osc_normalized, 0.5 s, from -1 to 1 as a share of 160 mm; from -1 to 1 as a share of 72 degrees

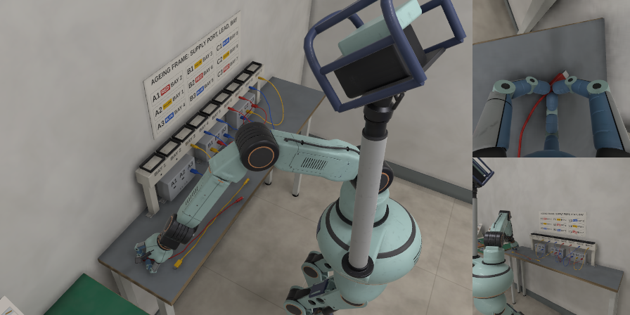R 523 431 6, 52 15 -84, 65 -72 27, 7, tips 0 -11 134, 10 5 134, -10 8 134. Base. Camera -101 924 1178, 36 -63 -69, -87 -49 0

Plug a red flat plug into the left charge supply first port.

[0.002, -0.005, 0.134, 0.000, 0.000, 0.000, 1.00, 0.000, 0.015, -0.013, -0.023, -0.016, -0.019, 0.026, -0.011, -0.019, 0.000, 0.000, 0.000]
